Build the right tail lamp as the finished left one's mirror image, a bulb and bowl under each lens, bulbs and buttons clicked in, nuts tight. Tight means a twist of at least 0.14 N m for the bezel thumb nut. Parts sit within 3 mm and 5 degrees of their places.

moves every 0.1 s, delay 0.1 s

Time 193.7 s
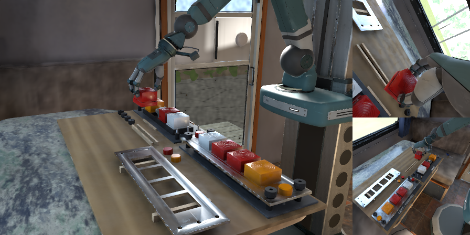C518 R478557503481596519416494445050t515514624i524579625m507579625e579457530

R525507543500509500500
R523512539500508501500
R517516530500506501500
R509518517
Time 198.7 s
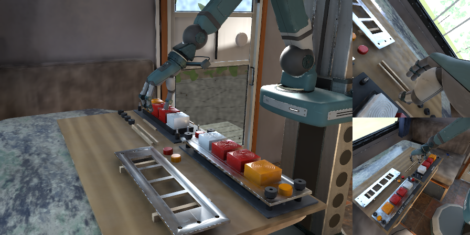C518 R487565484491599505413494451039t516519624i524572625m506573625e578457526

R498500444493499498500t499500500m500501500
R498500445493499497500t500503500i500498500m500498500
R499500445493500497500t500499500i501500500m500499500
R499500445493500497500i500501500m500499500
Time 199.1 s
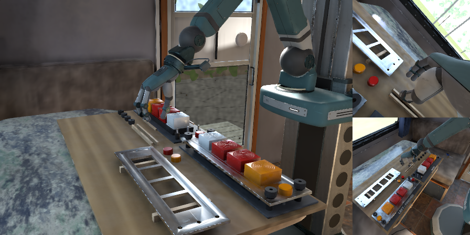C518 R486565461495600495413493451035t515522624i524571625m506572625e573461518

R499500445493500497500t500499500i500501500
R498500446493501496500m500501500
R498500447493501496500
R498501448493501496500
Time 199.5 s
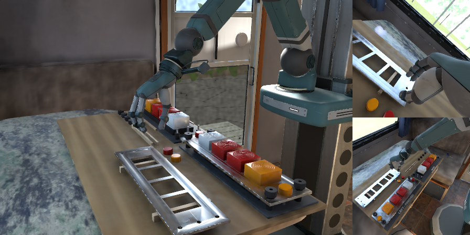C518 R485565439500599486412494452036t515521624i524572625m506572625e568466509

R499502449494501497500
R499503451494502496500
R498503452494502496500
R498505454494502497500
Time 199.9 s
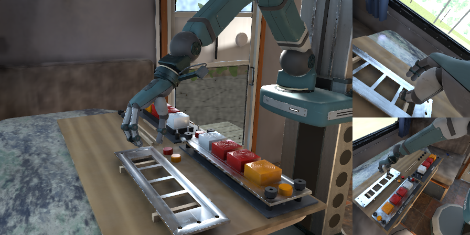C518 R485566418506598479411495455036t515521624i524572625m506573625e564474499

R499508457495502497500
R499513463496502497500
R499519470496502498500
R499522480497501499500
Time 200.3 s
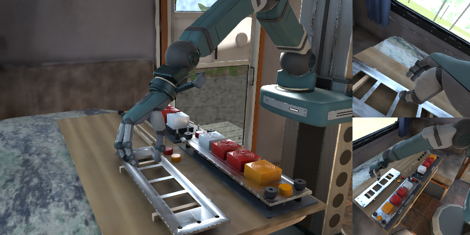C518 R484570401510596472410497457036t515521624i524572625m506573625e560484490

R500520491
R500514498
hold
hold
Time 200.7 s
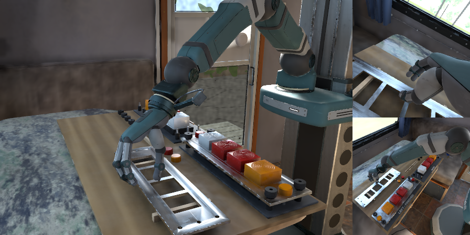C518 R484577397510595471409496458036t515521624i524572625m506573625e558491486

R500500500
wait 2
R500500501
R500502501
R500506500
R500510500
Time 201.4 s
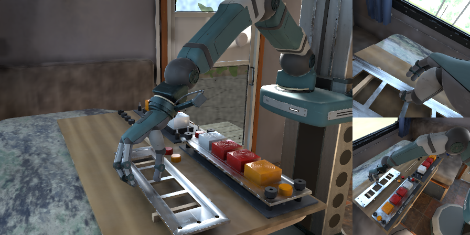C518 R484578397510595471409496458036t515521624i524572625m506573625e558491486

R500511500
R500509501
R500506500
R500503500
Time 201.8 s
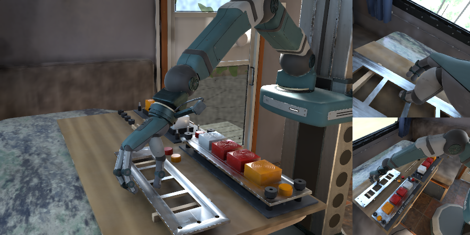C518 R484582397510595471410496458036t515521624i524572625m506573625e557493485

hold
Rt500505500i500495500m500496500
R500500500
Rm500496500
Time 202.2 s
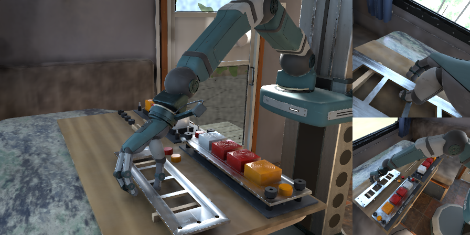C518 R484583397510595471410496458035t515522624i524571625m506572625e557493485

Rt500504500i500495500m500496500
Rt500504500m500496500
Ri500495500m500496500
Rt500499500i500495500m500496500
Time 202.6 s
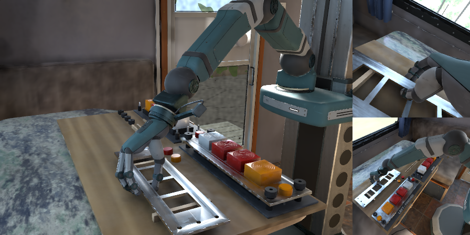C518 R484583397510595471410496458024t516527624i524565625m506567625e557493485

Ri500500499m500496500
Ri500501500m500495500
Rm500495500
Rt500507499i499496500m500499499
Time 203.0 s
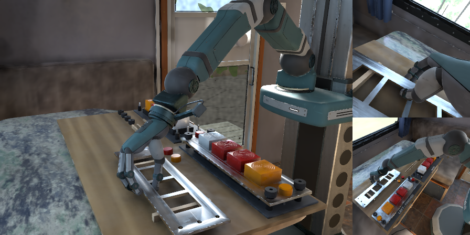C518 R484583397510595471410496458023t515526625i524564625m506563625e557493485

Rt501513497i499493498m500497498
Rt501518495i499491497m500495497
Rm500493497
Ri499492498
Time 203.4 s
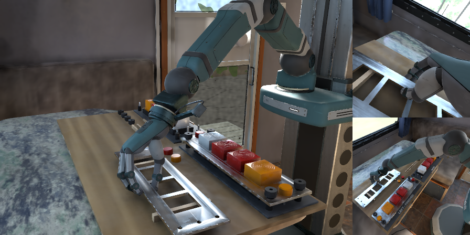C518 R484583397510595471410496458019t516528624i524562625m507562625e557493485

Rt501515496m499492497
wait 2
R501499499503496502500
R502499498505493504500
R502499497506491505500
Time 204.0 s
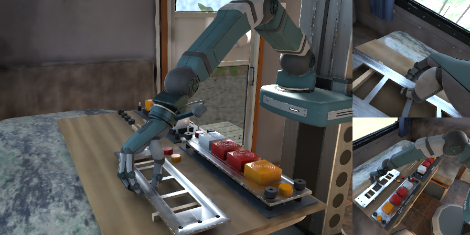C518 R484583397509596473411496454019t516528624i524562625m506562625e557493485

R502499497506490505500
R502499497506490505500
R503499497506490505500
R503499498506490505500
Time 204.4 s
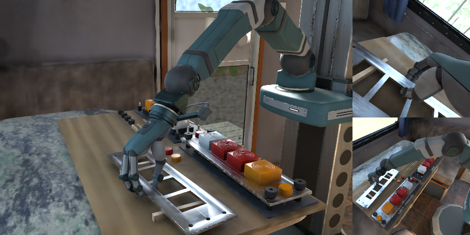C518 R485583396505598482418494442019t516528624i524562625m506562625e557494484

R502499498505490506500
R502499497505491506500
R503499497505491506500
R503499497505490506500
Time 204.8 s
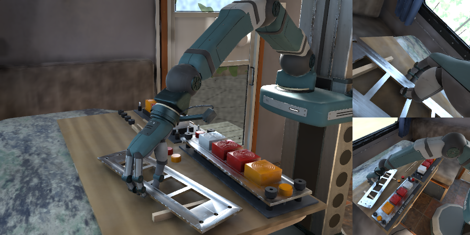C518 R486582395499600490428493431019t516528624i524562625m506562625e558495483

R503500498504490507500
R503500498504491507500
R503500498504491507500
R503500498504491507500t498516496m500493497
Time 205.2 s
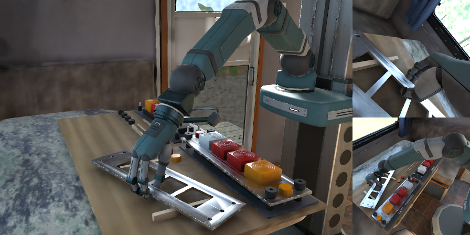C518 R487582395491599495438491422019t517528624i524562625m506561625e559495482

R503500498504491507500
hold
R501500500501498502500
hold
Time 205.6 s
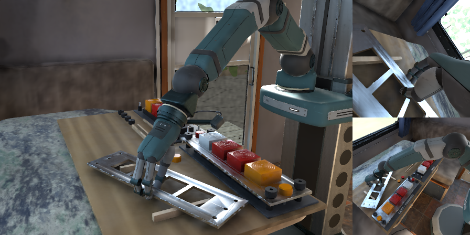C518 R487582394484599498447489416019t517528624i524563626m506561625e560494482

R500500500
Rt497518494i498489497m500492496
R499500500t498524491i498486495m499489494
R499499500t498525491
R497498499t498526491i498485495m499488495
R496495498
R495492498
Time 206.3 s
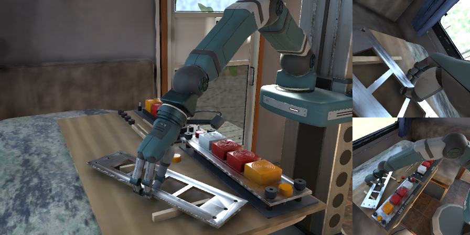C518 R487582394484599498447490416018t517528624i524563625m506561625e559494482

R495490499501499501500
R494486500501498502500
R494483502501498502500
R493479505501498503500t495527490m500490495
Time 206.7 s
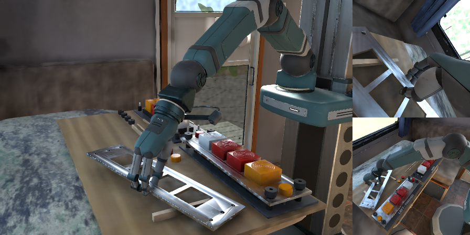C518 R486579393483598499448490415018t519528625i524562625m506559625e559494482

R492478509501498503500
R491481510501499502500t493528490m499492496
R497487507
Rt503527490i499489496m498487494
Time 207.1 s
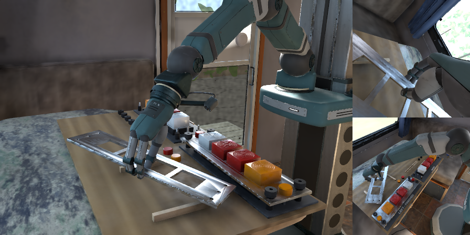C518 R483571396479598500450489414018t512528624i523560625m507562625e560490484

R499497502
Rt507527491
hold
R500497500
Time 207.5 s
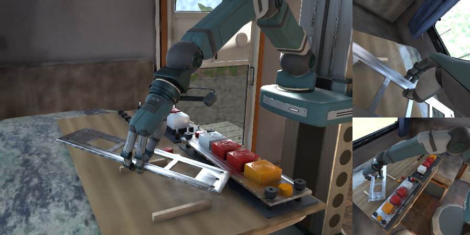C518 R483570397479598500450490414018t511528624i525560625m506562625e560489485

R500490500
R500483503500500500500
R500480517500502500500t506528490i497489496
R499483532500504500500
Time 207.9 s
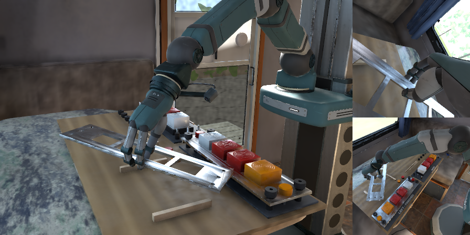C518 R483566397479598500450490414018t512528624i525560625m506562625e561488486

R499488543500506499500
R498493549500507499500
R498496553500507499500
R498497556500508499500
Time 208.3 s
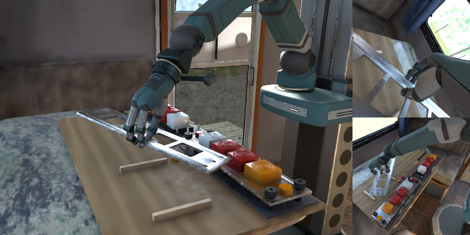C518 R483561412480598501444489418018t515527625i524561625m506561625e564477495

R498499557500509499500
R498499558500509499500
R498499559500510499500
R498499559500510498500
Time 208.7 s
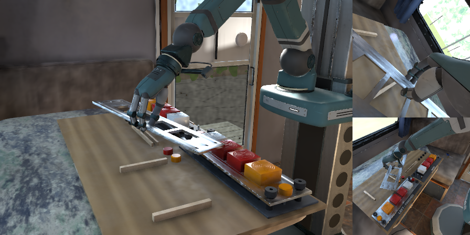C518 R482561435481598502435489425018t515527625i524561625m506561625e568468506

R497500559500510498500
R497500559500511499500
R497499560500511499500
R498499559500511499500
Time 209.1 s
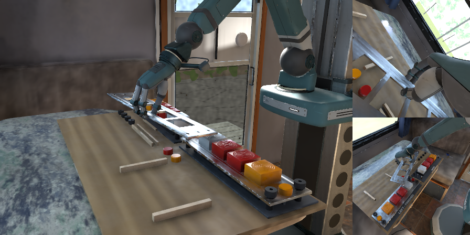C518 R482561459483598503424489436018t515527625i524561625m506561625e572462516

R498500558500511499500
R497500556500512499500
R497500555500512499500
R498500553500511499500
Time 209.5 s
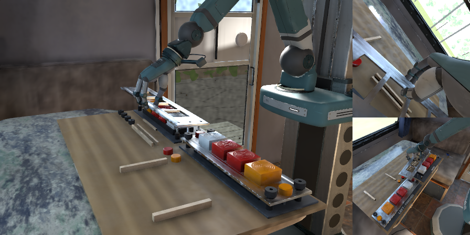C518 R481561481485599505415489449018t515527625i524561625m506561625e576458525

R498502551500511499500
R498502547500510499500
R498504535500508500500
R499505523500505500500
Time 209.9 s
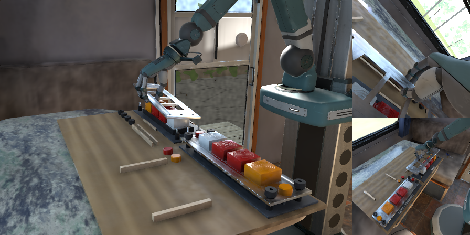C518 R481561499486599505408490461018t515527625i524561625m506561625e579456530

R499504512
hold
hold
hold
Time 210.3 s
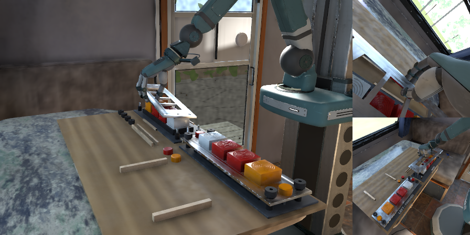C518 R480563507487599506406489467018t515527625i524561625m506561625e578456532

hold
hold
R500499501503497501500
R500498501506494502500
R500498500507492502500t504529490m500489496
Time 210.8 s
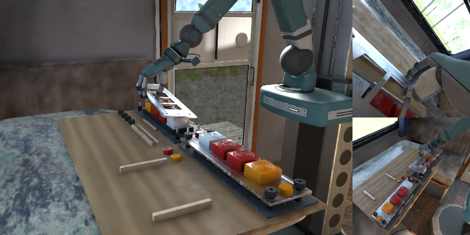C518 R480563508486599508407489464018t515527625i524561625m506561625e579456532

R501498499506493502500
R501500499504495502500
R501501499502497501500
R500504500
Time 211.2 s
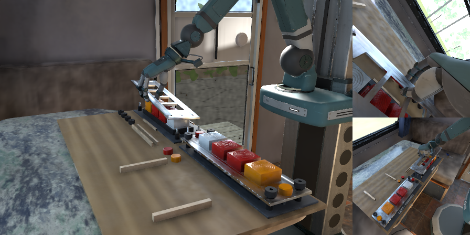C518 R480563507481597514411489455018t515528625i524561625m506561625e579456531

R500505501501499500500
R500506501502498501500
R500506501
R499507501501499501500
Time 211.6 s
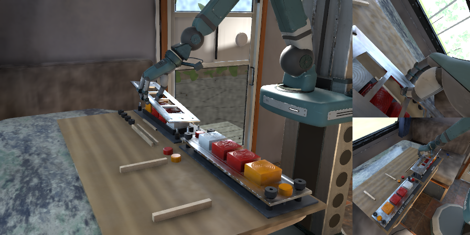C518 R480565507480597515412489453018t516528625i524561625m506561625e578457531

R500507501501499500500
R500507500502498500500
R500506500502498501500
R500506501502498501500t503527490i498486496m500488494
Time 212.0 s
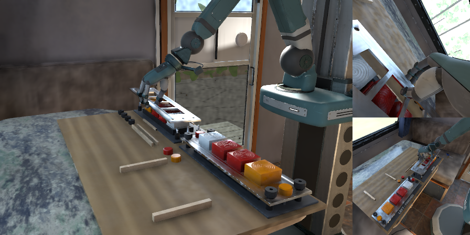C518 R480568508479596517413490451018t516528625i524562625m506561626e576457531

R500507501
R500507501501499501500
R500507501502498501500
hold
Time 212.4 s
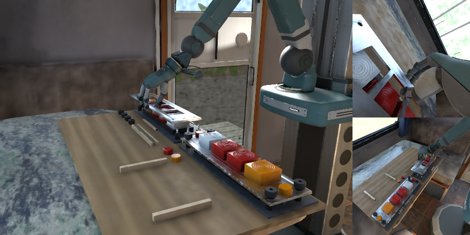C518 R480571508478596517414489450018t516528625i524562626m507561626e574458530

hold
R500500500
hold
Rt501520493i498489496m498490495
R499500500t500507499i499496499m499496499
Rt500499500i500501500m500501500
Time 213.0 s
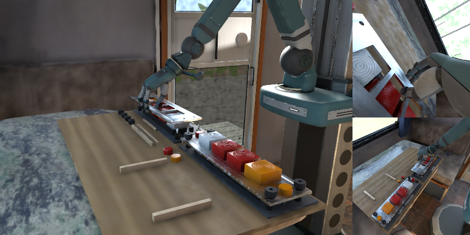C518 R480572508478596518415490449018t516529624i524562626m507562626e573459530

R499500500t500497500i500503500m501503500
R499499500t500496500i500505500m501505500
R499494500t500495499i500508499m500508499
R501487501i500505499m499505499
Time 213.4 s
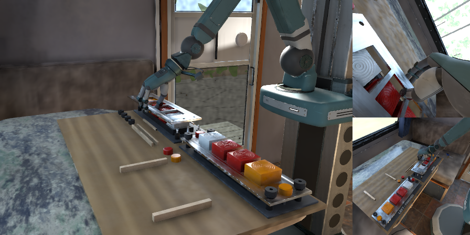C518 R480571508478596518415490448025t516525625i524565626m507565626e573459530

R508483507500501500500t499499500
R514482513500503500500t499502500
R514486514i500499500
R511492511500502500500
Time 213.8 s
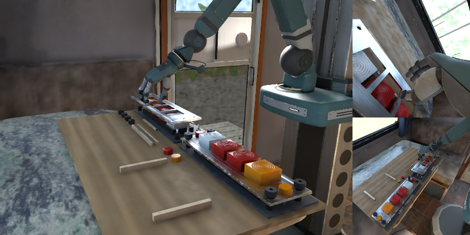C518 R483565510478596519414490450032t515522624i524570625m507570625e580456532

R505497506
R502499502
hold
hold
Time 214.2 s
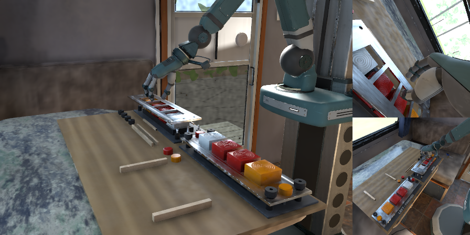C518 R486563513478596519413489451030t515524624i524569625m506570625e584455533

Ri500501500
Rt500493502i500510501m500504501
Rt499474501i500531498m500520500
Rt498456494i498544492m499536496
Rt500450483i497546483m498550486
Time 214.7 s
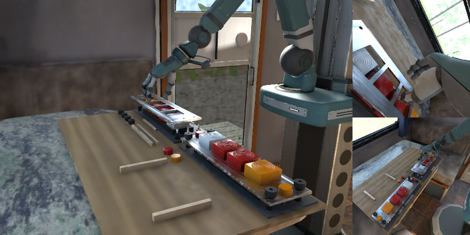C518 R485563513478596519413490451047t515516626i524580626m507575626e584455533

Rt501463481i497532484m498542483
Ri498518488
Rt501493493m499511493
Ri500503498
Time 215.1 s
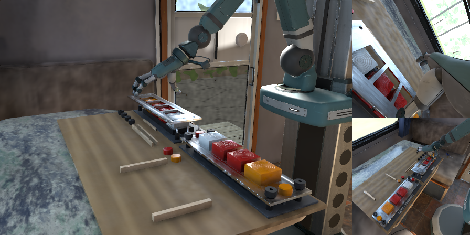C518 R485563513478596519413490451096t515465608i521628608m505628610e584455533

Rt500504503i500494505m500494505
R501503501499502499500t500512509i500488510m500488510
R502506501497504497500t500511509i500488510m500488510
R504512501495507495500t500509507i500494504m500495504
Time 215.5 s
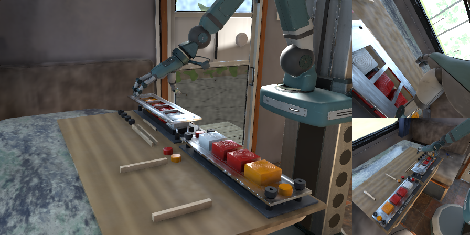C518 R486564513479596518412490453096t515471612i521622614m504622615e583455533

R505515502493509494500t500506504i500495503m500495503
R505519502493509495500t500498499m500498500
R504519502495507496500t500493496m500497502
R501517502497504497500t500498499
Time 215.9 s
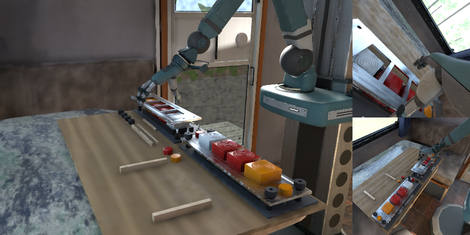C518 R488571513488599511407493464096t515476617i521616618m504617619e580456533

R500514502t500502501
R499508501
R500503500t500504502
Rt500504501i500497501m500498500
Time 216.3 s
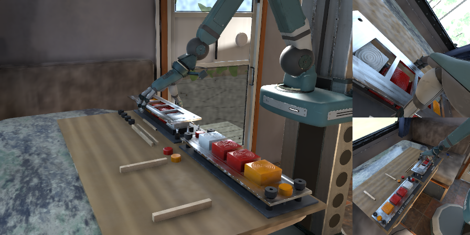C518 R488575514490599510406494467096t515477617i521615618m504616620e576457532

Rt500500501i500496503m500495503
Rt500511506i500490506m500488505
Ri500490506m500489505
Rt500511505i500486504m500489502
